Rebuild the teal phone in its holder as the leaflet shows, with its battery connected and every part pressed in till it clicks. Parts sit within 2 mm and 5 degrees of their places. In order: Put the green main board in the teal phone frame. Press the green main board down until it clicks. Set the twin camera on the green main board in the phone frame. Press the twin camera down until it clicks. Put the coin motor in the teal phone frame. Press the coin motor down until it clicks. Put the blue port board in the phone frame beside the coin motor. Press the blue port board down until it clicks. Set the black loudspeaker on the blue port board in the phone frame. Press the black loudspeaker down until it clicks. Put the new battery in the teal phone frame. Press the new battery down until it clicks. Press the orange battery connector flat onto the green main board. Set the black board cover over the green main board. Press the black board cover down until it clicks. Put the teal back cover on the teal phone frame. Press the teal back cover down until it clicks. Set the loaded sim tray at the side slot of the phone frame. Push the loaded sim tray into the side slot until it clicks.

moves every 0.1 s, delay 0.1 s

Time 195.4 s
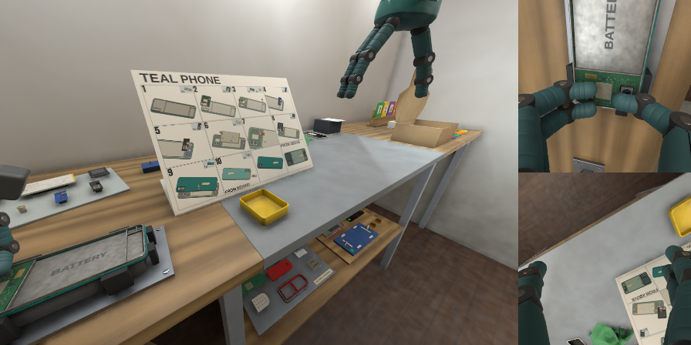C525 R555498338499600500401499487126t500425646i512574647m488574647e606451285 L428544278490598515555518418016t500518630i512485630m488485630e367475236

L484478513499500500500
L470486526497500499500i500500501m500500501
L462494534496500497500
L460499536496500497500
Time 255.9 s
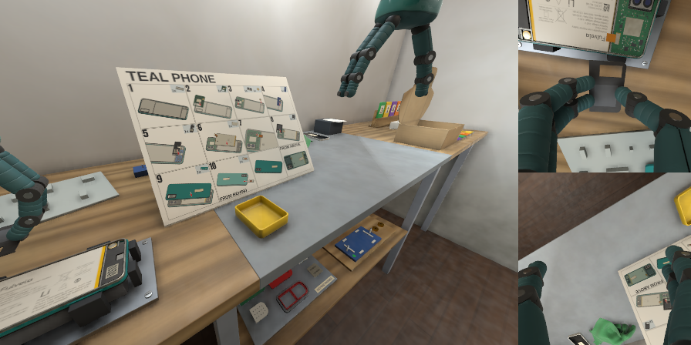C525 R555497338499600500401499487126t500425646i512574647m488574647e607450285 L424536281500600500420500440022t500520645i512481646m488481646e367468235

L512504462499506500500
L508508475499504499500
L504511488
L501511496
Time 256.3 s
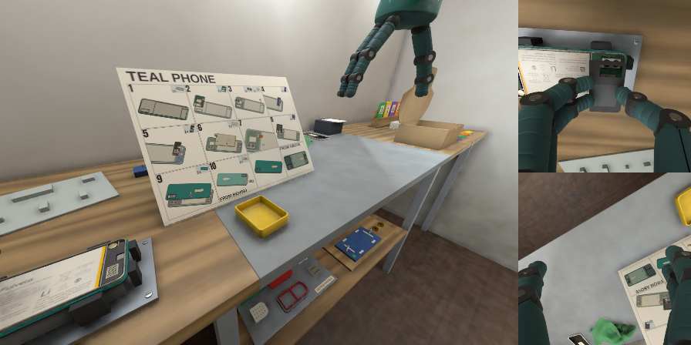C525 R555498338499600500401499487126t500425646i512574647m488574647e606450285 L427540271500600500417500445022t500520645i512481646m488481646e365467231

L500507500
hold
hold
hold
L500502500
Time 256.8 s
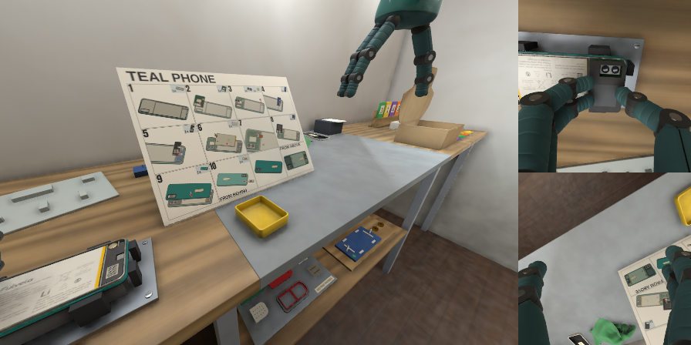C525 R555497338499600500401499487126t500425646i512574647m488574647e606450285 L427541271500600500417500444022t500520645i512481646m488481646e365468232

L500503500500499501500
L500504500
L500503500
L500502500
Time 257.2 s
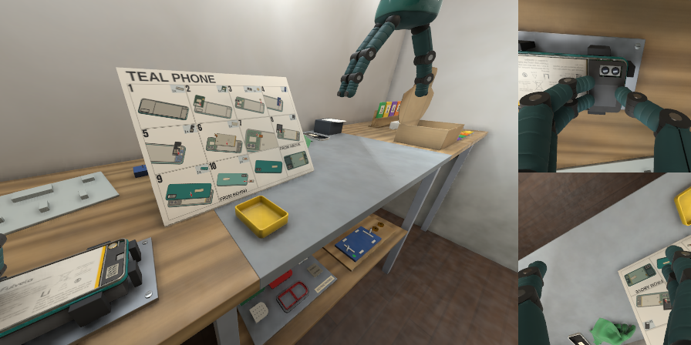C525 R555497338499600500401499487126t500425646i512574647m488574647e606450285 L427542271500600500417499444021t500520645i512481646m488481646e365470232

hold
Lt500499500i500500499m500500499
Lt500504500i500496500m500496500
Lt500507501i500493501m500493501
Li500492501m500492501
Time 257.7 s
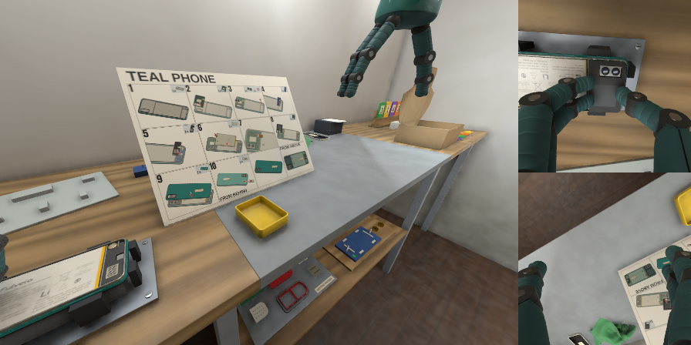C525 R555497338499600500401499487126t500425646i512574647m488574647e606450285 L427542271500600500417499444025t500521645i512480646m488480646e365470232

Lm500495500
Lt500502500i500498500m500498500
hold
hold
hold
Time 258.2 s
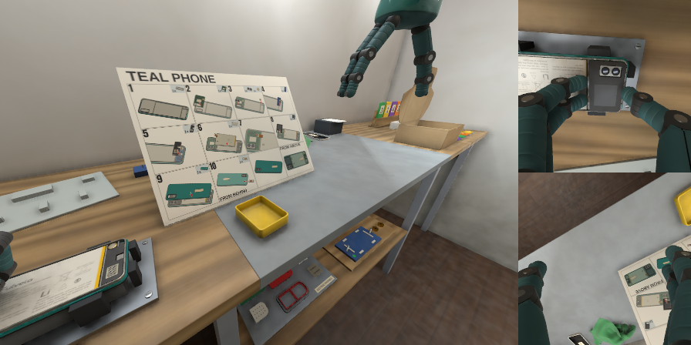C525 R555497338499600500401499487126t500425646i512574647m488574647e606450285 L427542271500600500417499444036t500527645i512474647m488474647e365470232

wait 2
L502498501501500499500t500502500i500498500m500498500
L504496503502500498500
L509497508503500496500
L513499511504500494500
L511502509503500494500
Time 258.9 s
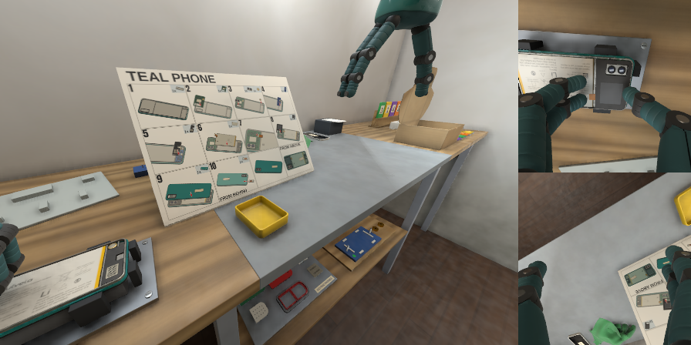C525 R555497338499600500401499487126t500425646i512574647m488574647e606450285 L430541274504600503417505444040t500529646i512472647m488472647e366470233

L506503505502500496500
L503505502
L501508501
L501510501t500498500
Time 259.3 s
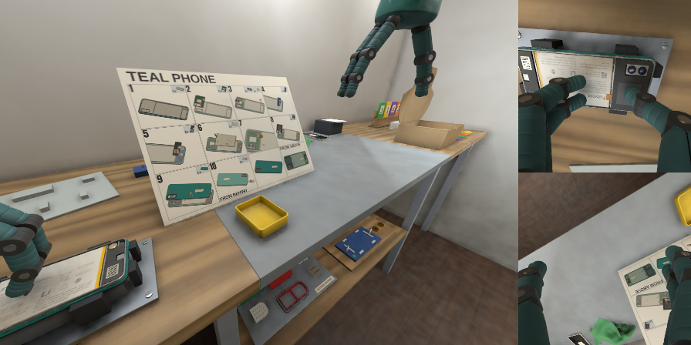C525 R555497338499600501401499487126t500425646i512574647m488574647e606451285 L433542276508600506418510444042t500531645i512472647m488472647e366471233

L501511501
L501511501
Lt500497501
hold
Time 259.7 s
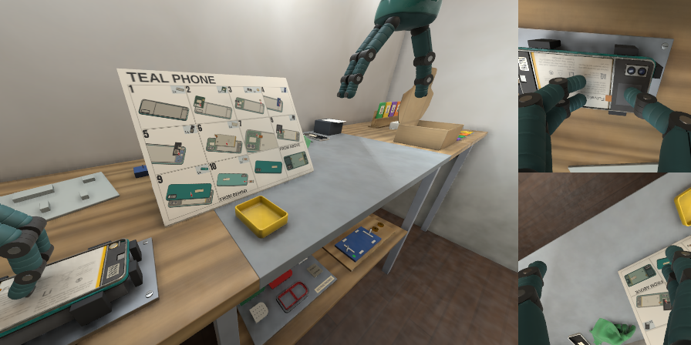C525 R555498338499600500401499487126t500425646i512574647m488574647e606451285 L432542276507600505418508444041t500530644i512472647m488472647e366472234

Lt500497502
L501509501
L501505501
L502499501t500503502i500495500m500495500
L501490502t500514502i500487500m500487500
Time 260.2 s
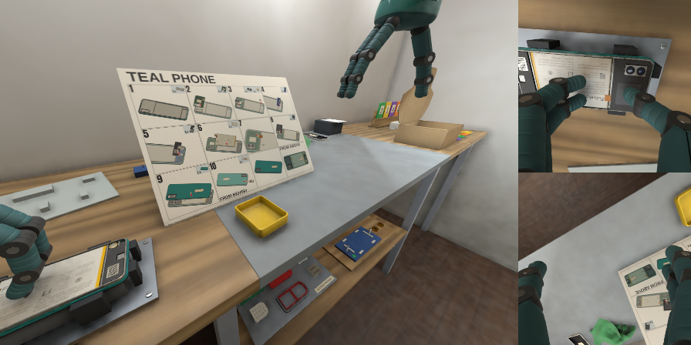C525 R555498338499600500401499487126t500425646i512574647m488574647e606451285 L432542276507600504418508444041t500530646i512472647m488472647e366471234

L497482502502502498500t500524500i500480500m500480500
L483484506501508500500t500518499
L466493511500514501500t500509498
L451499517499519501500
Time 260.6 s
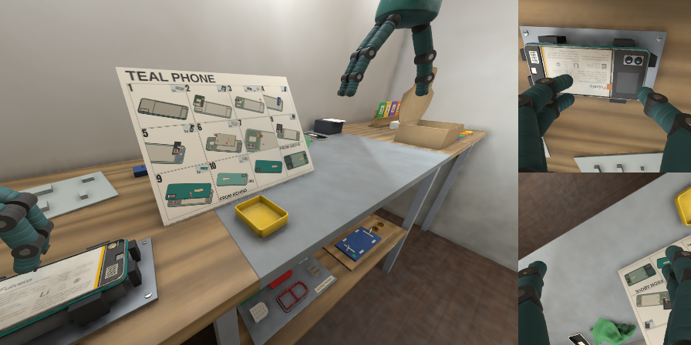C525 R555497338499600501401499487126t500425646i512574647m488574647e606450285 L425536278508600505412509454081t500551646i512453647m488453647e364465228

L443500521499523502500
L440500522499525502500
L440500521499526502500
L440500521500526503500
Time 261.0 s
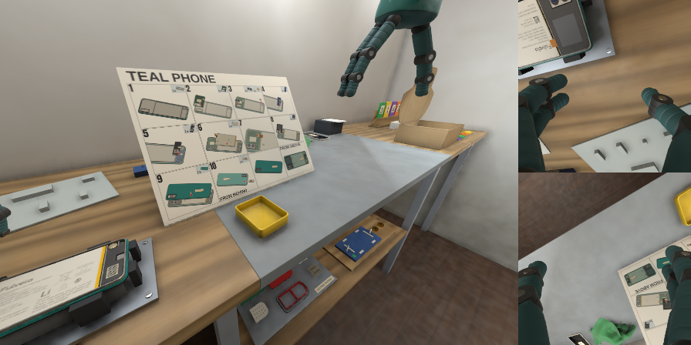C525 R555497338499600501401499487126t500425646i512574647m488574647e607450285 L403536286507600501402508482082t500550645i512451647m488452647e363461222

L441500521500526503500
L441500521500525503500e501503506
L440500521501525503500e502504510
L440500522501526503500e503508513
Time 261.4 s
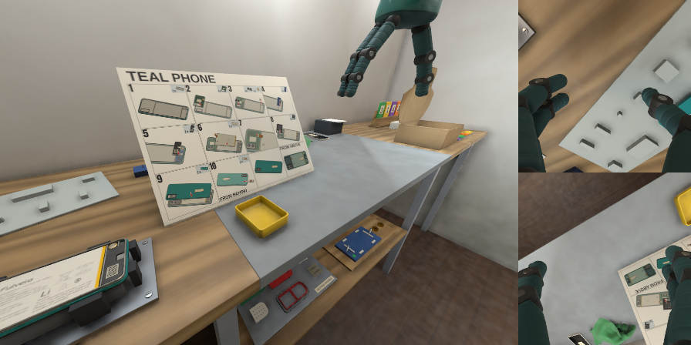C525 R555497338499600500401499487126t500425646i512574647m488574647e607450285 L377536295504600499402505519082t500550645i512451647m488452647e363462224

L440500522501526502500e505510519
L441501521501526502500
L444501520501524503500
L458509515501518503500
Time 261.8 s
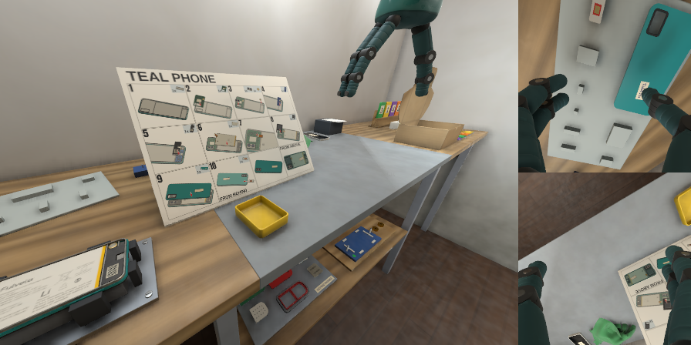C525 R555497338499600501401499487126t500425646i512574647m488574647e607450285 L348536305502600499418502558082t500550645i512451647m488452647e366468234

L473516511501512502500
L487518506
L496515502
L499508500
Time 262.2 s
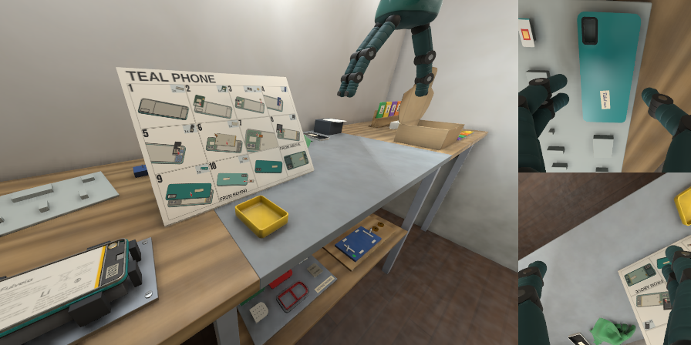C525 R555497338499600500401499487126t500425646i512574647m488574647e607450285 L341542308501600500425501566082t500551645i512451647m488452647e369473239

L500503500
hold
hold
L500502500
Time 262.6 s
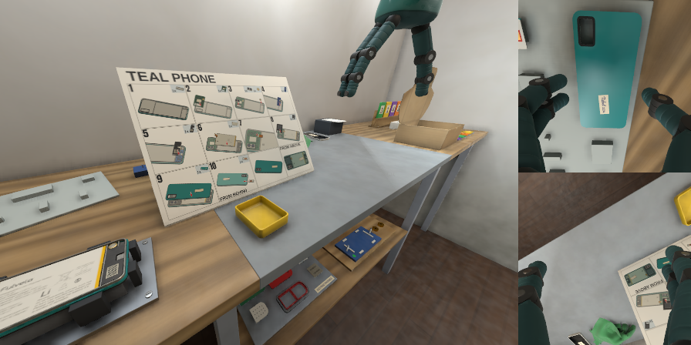C525 R555497338499600500401499487126t500425646i512574647m488574647e606450285 L341543308500600500425500566082t500551645i512451647m488452647e369473239

L500505500
L501510501500499500500
L501513501
L501512501500499500500
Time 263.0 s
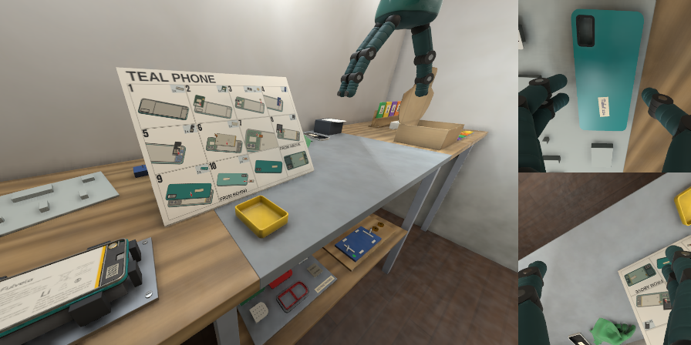C525 R555497338499600500401499487126t500425646i512574647m488574647e606450285 L341546308500600500424500565082t500551645i512451647m488452647e369475240

L500510500
L500508500
L500506500
hold
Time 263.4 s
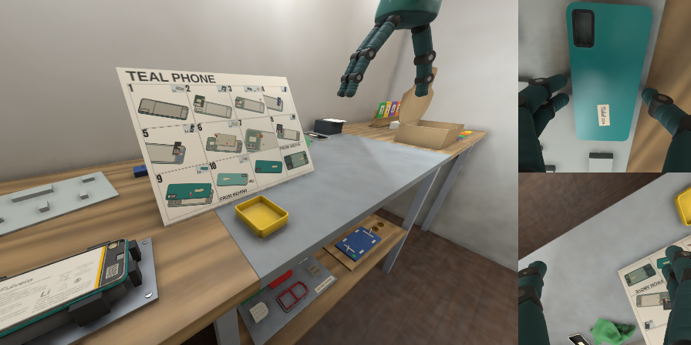C525 R555497338499600500401499487126t500425646i512574647m488574647e606450285 L341551308500600500424500565082t500551645i512451647m488452647e370477241

hold
hold
Lt500493500i500505500m500505500
hold
Lm500505500
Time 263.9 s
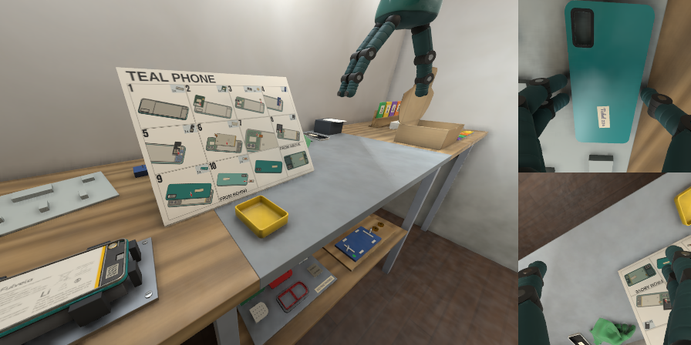C525 R555497338499600500401499487126t500425646i512574647m488574647e606450285 L341551308500600500424500565074t500545645i512454647m488455647e370477241

Li500505500m500505500
Lt500504500i500505500m500501500
hold
Li500505500m500499500
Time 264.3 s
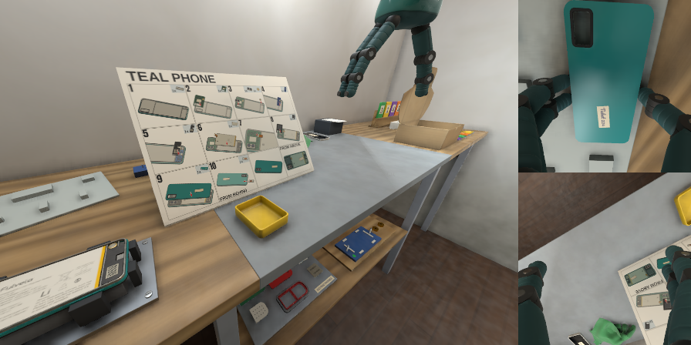C525 R555497338499600500401499487126t500425646i512574647m488574647e606450285 L341551308500600500424500565074t500547645i512457647m488456647e370477241

Lt500501500i500505500
Li500505500
Li500505500
Lt500499500i500501500
Lt500495500i500502500m500503500
Lt500491500i500505500m500506500
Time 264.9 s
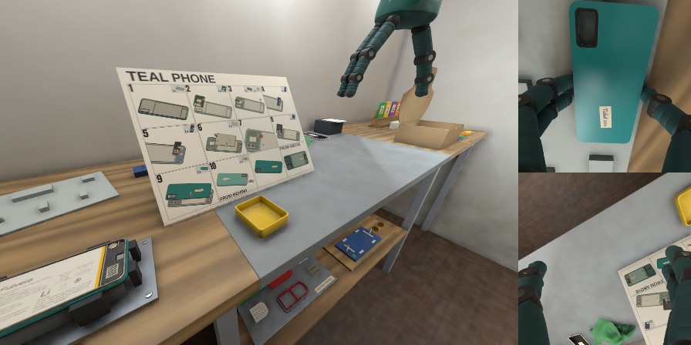C525 R555497338499600500401499487126t500425646i512574647m488574647e606450285 L341551308500600500424500565074t500549645i512459647m488455647e370477241

Lt500489500i500507500m500507500
Li500508499
Lt500490500i500510499m500506500
Lt500491499m500507499
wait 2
L500499500
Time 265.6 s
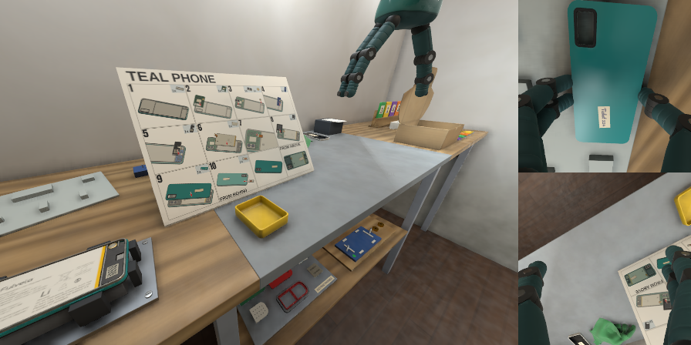C525 R555497338499600500401499487126t500425646i512574647m488574647e606450285 L341551308500600500424500565070t500546645i512459647m488459646e370477241

L500498500
L499497500
L500496500
L500493500
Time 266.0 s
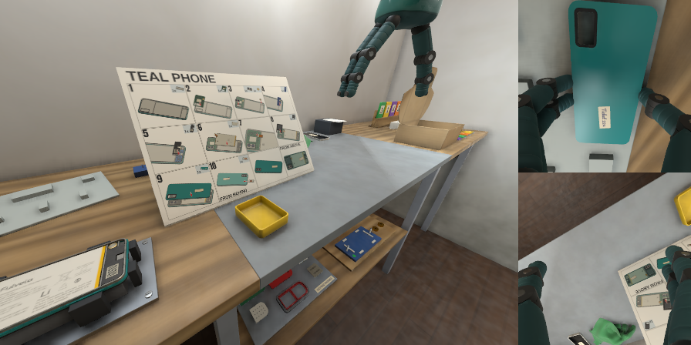C525 R555497338499600500401499487126t500425646i512574647m488574647e606450285 L341550308500600500424500565070t500546645i512459647m488459646e369477240

L500490500
L500482500
L502476499
L515474496500501500500
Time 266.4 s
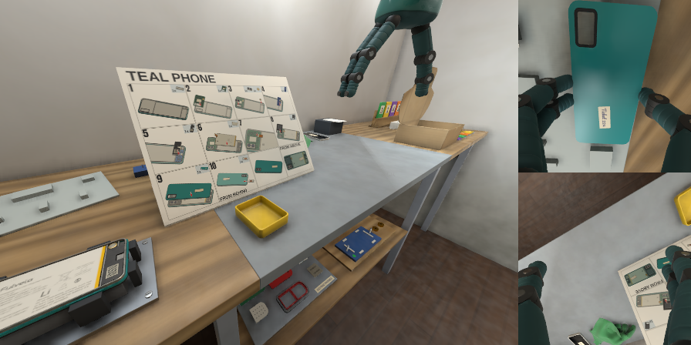C525 R555497338499600500401499487126t500425646i512574647m488574647e606450285 L341542308500600500424500565070t500546645i512460647m488459646e368473239

L531477493500503500500e491480480
L548486488500504500500
L559496485500505500500
L564501483499506499500
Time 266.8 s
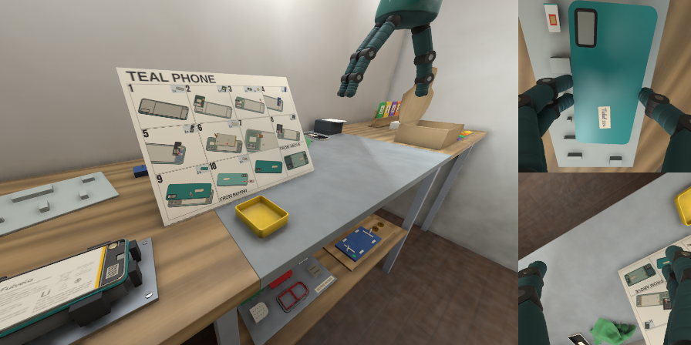C525 R555497338499600500401499487126t500425646i512574647m488574647e606451285 L357536304499600500427499568070t500546645i512460647m488459646e365466229

L565500484500506499500
L566500485500505499500
L565501484499505499500e501498503
L565501484499506499500e502500508
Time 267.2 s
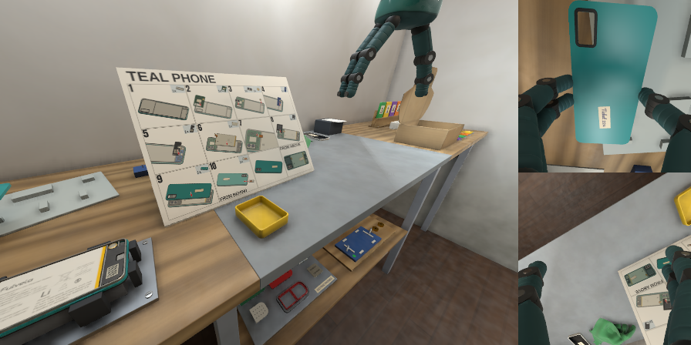C525 R555498338499600500401499487126t500425646i512574647m488574647e606450285 L385536297499600500433499574070t500546645i512460647m488459646e364464227

L565500485500506499500
L565501484500505499500
L563500485500505499500
L560500485499505499500
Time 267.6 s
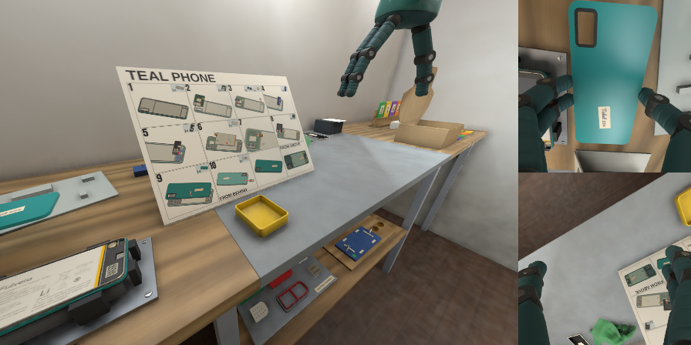C525 R555497338499600500401499487126t500425646i512574647m488574647e607450285 L416536290500600500440499580070t500546645i512460647m488459646e366467235

L554501487499505500500
L539505491500503500500
L523509495500502499500
L510511497
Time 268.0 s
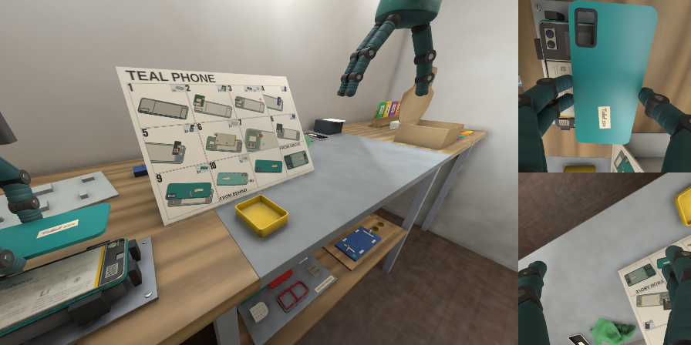C525 R555497338499600500401499487126t500425646i512574647m488574647e606450285 L434538286500600500444500583070t500546645i512460647m488459646e371474245

L503511499
L500507500
hold
hold
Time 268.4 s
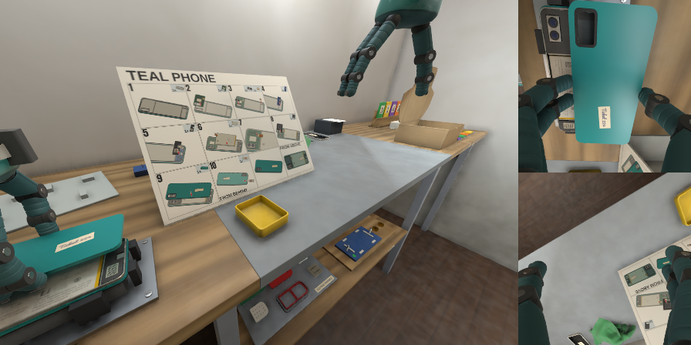C525 R555497338499600500401499487126t500425646i512574647m488574647e607450285 L435541285500600500444500583070t500546645i512460647m488459646e372475245

L501500498
L503500495
L506500491
L509501488500499500500
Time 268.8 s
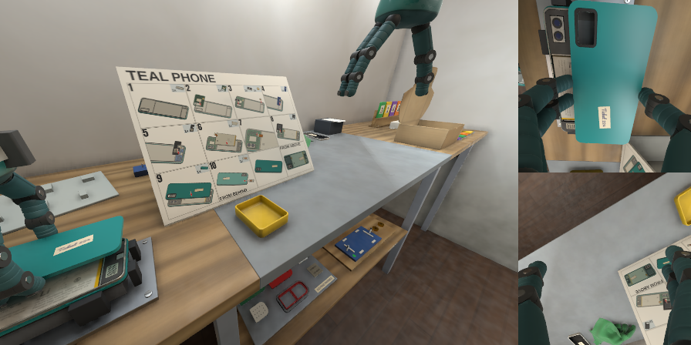C525 R555497338499600500401499487126t500425646i512574647m488574647e607450285 L436541283500600500444500583070t500546645i512460647m488459646e372476245

L510501488
L509502489
L505505493
L502507496
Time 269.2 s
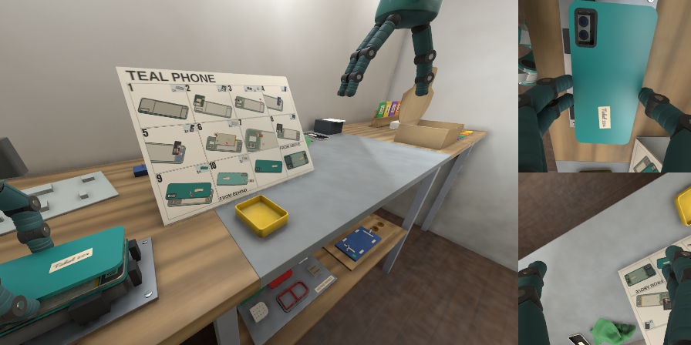C525 R555497338499600500401499487126t500425646i512574647m488574647e606450285 L439542279500600500444500583070t500546645i512460647m488459646e372477246

L501506499e501500501
L500505500
L500504501
L500504500
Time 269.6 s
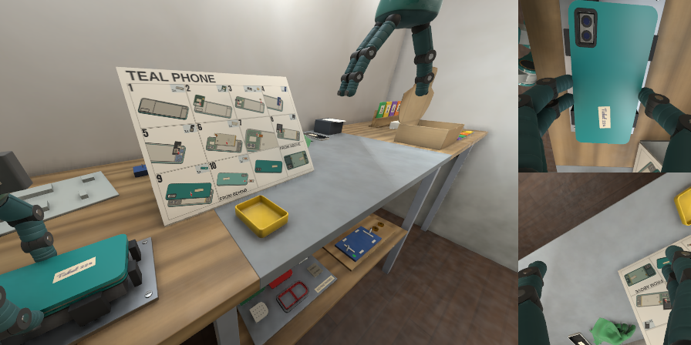C525 R555497338499600500401499487126t500425646i512574647m488574647e606450285 L440545279500600500444500583070t500546645i512460647m488459646e373478246

hold
Lt500492500i500507499m500504500
Lt500497500i500502500m500501500
Lt500501500i500499500m500499500
Lt500502500i500498500m500498500
Lt500503500i500497500m500497500
Lt500504500i500496500m500495500
Li500494500m500494500
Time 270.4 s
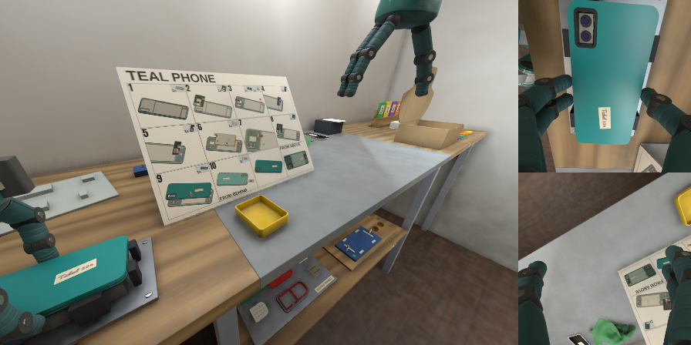C525 R555497338499600500401499487126t500425646i512574647m488574647e606450285 L440545278500600500444500583076t500550645i512457647m488456646e373478246

Lt500501500
Lt500499500
hold
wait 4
L500496500
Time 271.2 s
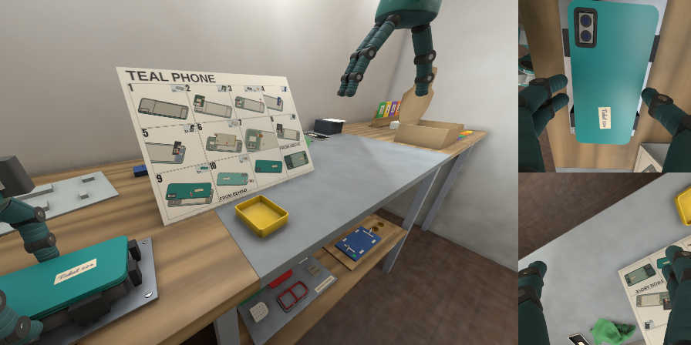C525 R555497338499600500401499487126t500425646i512574647m488574647e607450285 L440545278500600500444500583081t500550645i512452647m488452646e373478246

L500493500
L500491499
L502491496
L506494490498500499500
